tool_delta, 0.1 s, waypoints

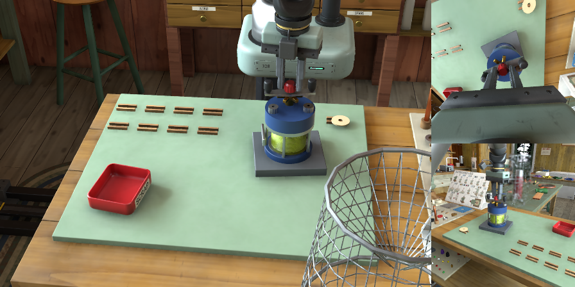R 130 664 1100, 0 100 0, 95 0 -30, 26. Base. Camera 855, -2 59 80, 100 3 0

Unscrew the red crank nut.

R500499496500500501503 B500500500
